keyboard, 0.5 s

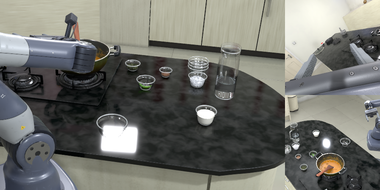R -296 478 1153, -72 7 69, 68 27 68, 87. Camera 861, 2 49 87, 100 -4 0

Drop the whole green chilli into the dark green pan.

> d33 f28 w45 i6 q12 l15 x67
